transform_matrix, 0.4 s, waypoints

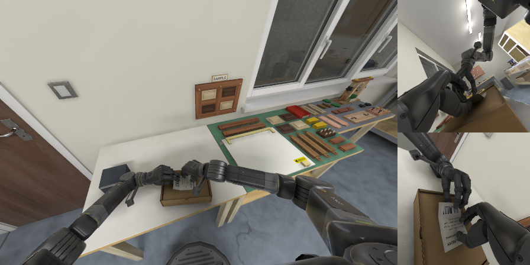R 416 -16 93, 12 12 -99, 70 69 17, 22, tips 16 31 123, 24 68 126, 6 67 125, -10 40 66, -21 39 59. L 405 48 110, -5 -88 -46, 3 46 -89, 26, tips 15 -24 124, 24 -65 125, 7 -65 126, -10 -41 66, -22 -39 59. Base. Camera 73 -12 708, 73 -11 -67, -15 -99 0
right matrix: -0.700 0.705 0.116 0.416 0.714 0.690 0.117 -0.016 0.002 0.165 -0.986 0.093; gripper: 0.022; thumb: 0.016 0.031 0.123; index: 0.024 0.068 0.126; middle: 0.006 0.067 0.125; ring: -0.010 0.040 0.066; little: -0.021 0.039 0.059
left matrix: -0.998 0.030 -0.050 0.405 0.058 0.462 -0.885 0.048 -0.003 -0.886 -0.463 0.110; gripper: 0.026; thumb: 0.015 -0.024 0.124; index: 0.024 -0.065 0.125; middle: 0.007 -0.065 0.126; ring: -0.010 -0.041 0.066; little: -0.022 -0.039 0.059
base: 0.000 0.000 0.000

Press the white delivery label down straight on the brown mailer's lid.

right matrix: -0.699 0.706 0.111 0.414 0.715 0.691 0.108 -0.020 0.000 0.155 -0.988 0.083; gripper: 0.046; thumb: 0.014 0.006 0.126; index: 0.024 0.068 0.125; little: -0.021 0.039 0.060
left matrix: -0.998 0.029 -0.050 0.406 0.058 0.464 -0.884 0.057 -0.003 -0.885 -0.465 0.109; gripper: 0.022; thumb: 0.014 -0.028 0.123; index: 0.024 -0.065 0.126; middle: 0.007 -0.066 0.126; little: -0.021 -0.039 0.059
